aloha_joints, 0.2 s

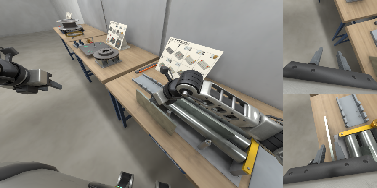R joints 55 26 -63 117 -131 80 27, 432 13 157, 38 43 -82, 76 -65 1, 30. L joints 76 112 -74 134 -109 66 51, 338 454 231, 50 21 -84, 38 -93 0, 46. Torso joints 432. Base. Head 11 46. Camera 119 16 503, 68 14 -72, 20 -98 0
[1.330, 1.953, -1.288, 2.344, -1.903, 1.160, 0.889, 0.42, 0.962, 0.462, -1.101, 2.040, -2.295, 1.398, 0.473, 0.27, 0.432, 0.000, 0.000, 0.000, 0.200, 0.801]

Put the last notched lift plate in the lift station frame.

[1.330, 1.953, -1.288, 2.345, -1.903, 1.160, 0.889, 0.42, 0.962, 0.459, -1.102, 2.039, -2.295, 1.397, 0.474, 0.27, 0.432, 0.000, 0.000, 0.000, 0.200, 0.801]
